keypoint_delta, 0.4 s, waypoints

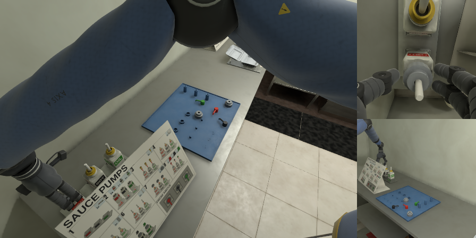R -378 591 197, 1 100 1, 85 -1 -52, 53, tips 0 -39 177, 15 37 178, -15 37 178. Base. Camera 729, 0 74 67, 100 -1 0

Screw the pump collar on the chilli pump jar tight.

R500500498488499440511499560i500500500m500500500 B500500500
